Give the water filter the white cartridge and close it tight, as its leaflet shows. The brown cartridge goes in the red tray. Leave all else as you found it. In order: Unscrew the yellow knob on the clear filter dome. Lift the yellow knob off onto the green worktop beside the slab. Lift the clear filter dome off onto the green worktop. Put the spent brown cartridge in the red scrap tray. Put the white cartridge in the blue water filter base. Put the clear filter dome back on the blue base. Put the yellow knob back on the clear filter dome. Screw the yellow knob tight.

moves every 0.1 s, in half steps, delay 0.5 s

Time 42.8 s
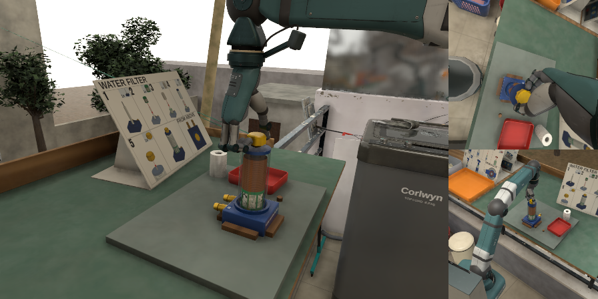C519 R520540383546580538438560450026t514533625i523572596m504575600e595494350

R502502501500408500500
R500502500501432498500
R500502500500456497500
R500502500498480499500
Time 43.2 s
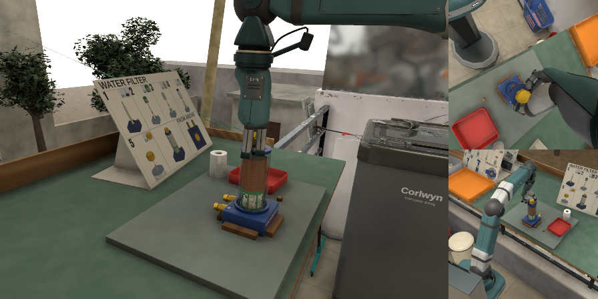C519 R519540384504580560493560421026t514533625i523572595m504575600e599490348

R500502500500494500500
hold
hold
Rt504492500i500499500m500499500
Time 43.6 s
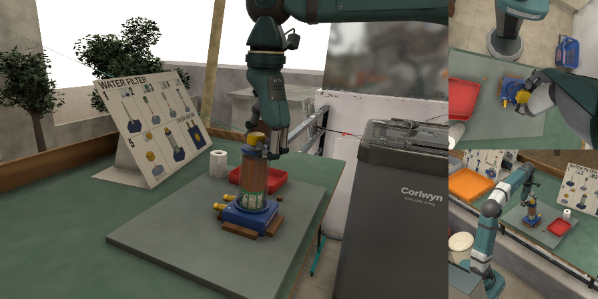C519 R518540384466580550543561433026t513533625i523572595m504575600e604488346

Rt507492500
Rt507492500i500501500m500501500
Rt502491500i500501500m500501500
Rt497494500
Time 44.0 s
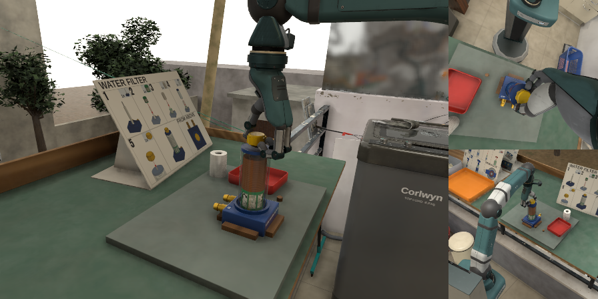C519 R517540384462580547550560438026t513533625i523572595m504575600e604488346

Rt495497500
Rt496500500
Rt498501500
hold
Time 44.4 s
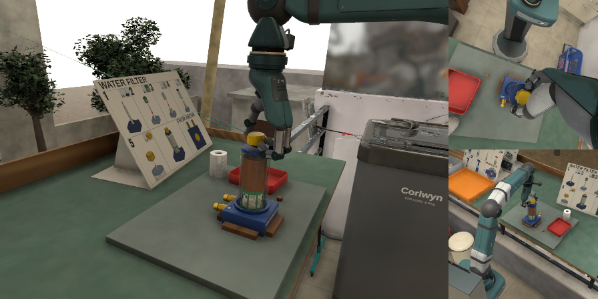C519 R517540383462580547550560438034t520525625i523572595m504575600e604488346

hold
R501498498500512500500
R502498497500526500500
R500500497500550500500t500501500
R498500499500574500500
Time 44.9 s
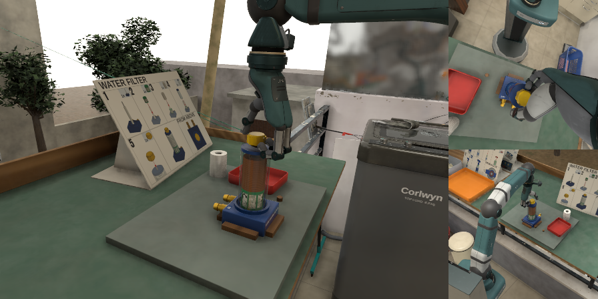C519 R517540384462580547550560438038t515521625i523572595m504575600e604488346

R496500499500592500500
R496500499500602500500
R497500500500608500500
R499500502500608500500
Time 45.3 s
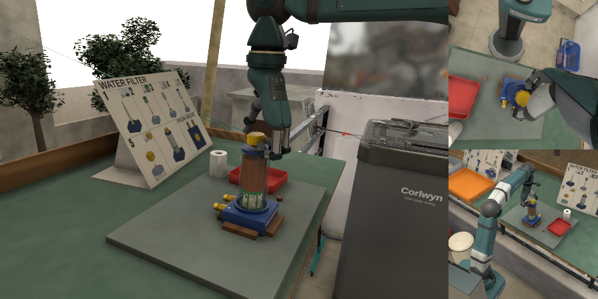C519 R518540383469580552540560431038t515521625i523572595m504575600e604488346

R498500503500608500500
R498500503500610500500
R498500503500612500500
R500500503502612501500
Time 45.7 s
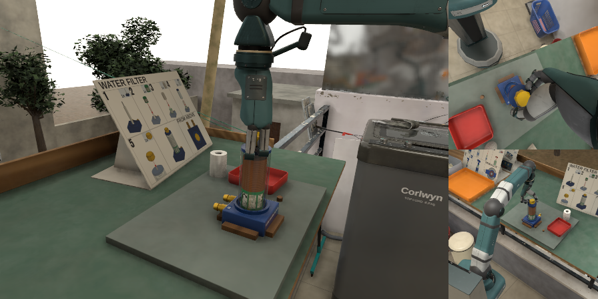C519 R519540383510580559486560421037t515522625i523572595m504575600e599491348

R500500503502612501500
R500500503500610500500
R500500503500610500500
R502500504500610500500
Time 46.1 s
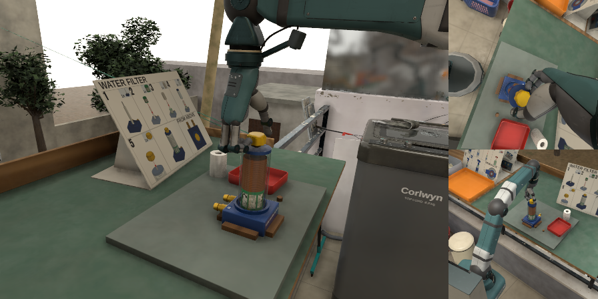C519 R520540383551580533433560457037t515522625i523572595m504575600e594494351

R503500502500610500500
R502500501500610500500
R502500501500608500500
R504498501502608501500
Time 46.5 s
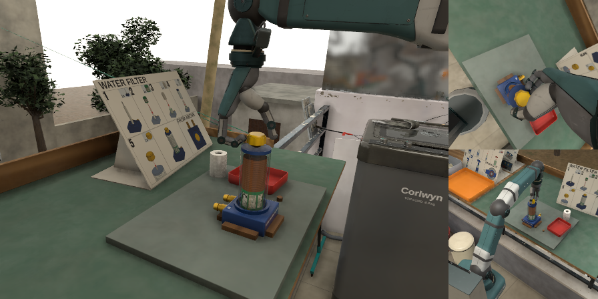C519 R520540382558580484423561521037t515522625i523572595m504575600e594495353

R503498500502606501500
R503500500500604500500
R503502500500602500500
R503500500500602500500
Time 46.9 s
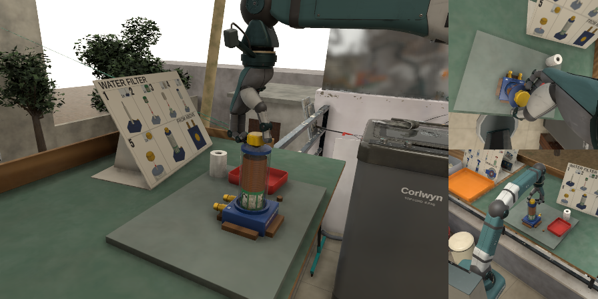C519 R519540381528580446464561571037t515522625i523572595m504575600e598492353

R502498497500602500500
R502500497500600500500
R501500498500594500500
R501500498498584499500
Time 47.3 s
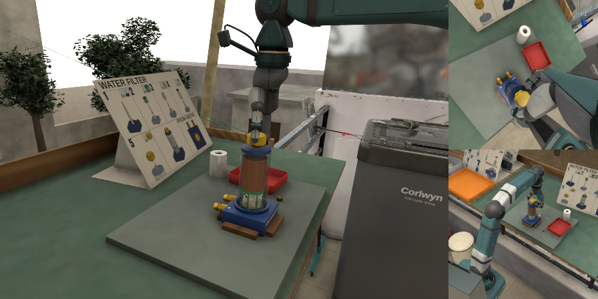C519 R518540381481580443525560576037t515522625i523572595m504575600e604488350

R497500498498560499500
R493500499500536500500
R494500501500518500500
hold
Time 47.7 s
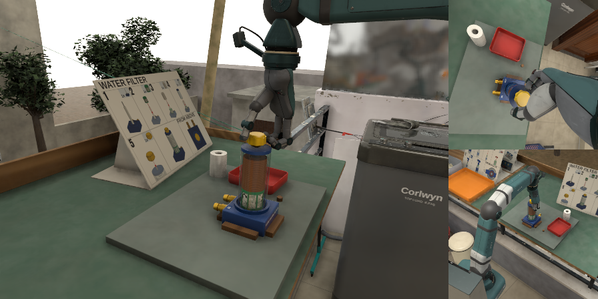C519 R518540381450580467566560544037t515522625i523572595m504575600e609486347

hold
Rt500508500
Rt499510499
Rt500513498
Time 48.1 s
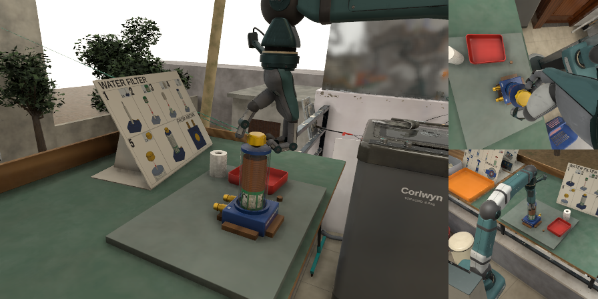C519 R517540382440580493579560509037t515522625i523572595m504575600e608486346

Rt501513497
Rt501513497
Rt500513497m500499500
Rt500513497i500499500
Rt499513496
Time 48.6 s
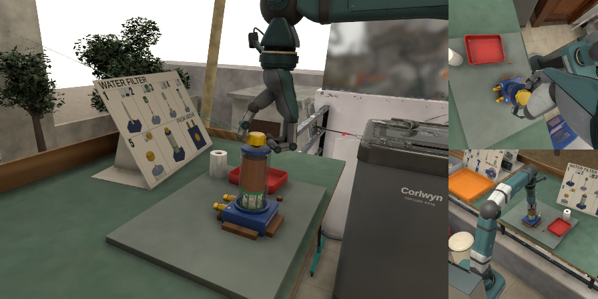C519 R516540382440580495580560507031t515528625i523572595m504575600e608486346

hold
Rt499513496
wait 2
R500502500500486500500
R500502500500468500500
R500502500500442500500
R500502500500418500500
R500502500500404500500
R500502500500398500500
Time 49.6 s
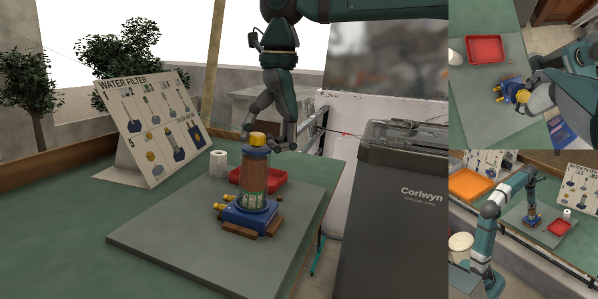C519 R516540382440580495580560507026t514534624i523573595m504576600e608486346

R500502500500398500500
R500502500500396500500
R500502500500394500500
R500502500500392500500
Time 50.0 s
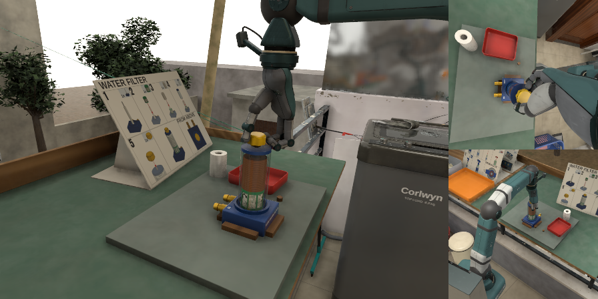C519 R516540381447580471570560538025t514534624i523573595m504576600e608486347

R500502500500392500500
R500502500500392500500
R500502500500390500500
R502502501500390500500
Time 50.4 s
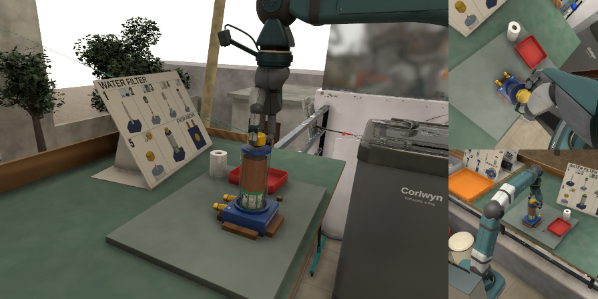C519 R518540380482580443525560576025t514534624i523573595m504576600e605488350

R502502501500388500500
R502502501500386500500
R502502501500386500500
R502502501500388500500
